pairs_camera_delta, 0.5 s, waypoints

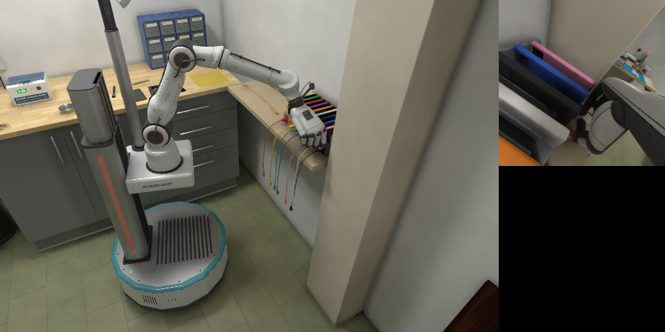R 269 -82 1403, 11 71 69, 54 54 -65, 1, tips 24 50 155, 26 81 157, 9 64 89, -15 61 80, -31 59 72. Base. Camera 1728, -1 -79 -61

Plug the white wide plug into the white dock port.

position x=+1 y=-1 z=+1 rotation rx=+0.0 ry=+1.1 rz=+1.0 grip=-1 thumb thumb_x=+1 thumb_y=+7 thumb_z=-3 index index_x=+1 index_y=-8 index_z=-4 middle middle_x=+0 middle_y=+0 middle_z=+0 ring ring_x=+0 ring_y=+0 ring_z=+0 little little_x=+1 little_y=+0 little_z=+0 | base forward=+0 left=+0 turn_left=+0.0
